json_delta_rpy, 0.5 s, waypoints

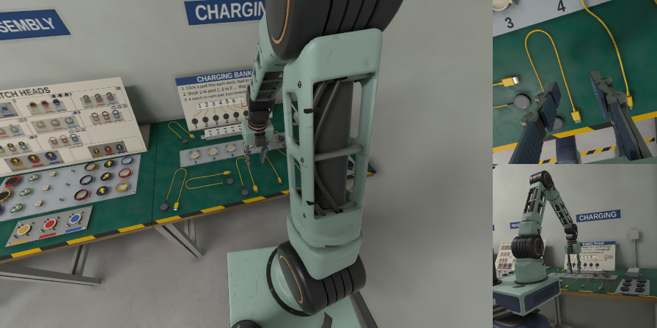R 445 40 82, 1 0 -100, 13 -99 0, 46. Base. Camera -6 127 650, 60 -7 -79, -11 -99 0

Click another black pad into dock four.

{"arm": {"position": {"x": -95.8, "y": 44.3, "z": -17.8}, "rotation": {"roll": 0.0, "pitch": 0.5, "yaw": 0.5}}}
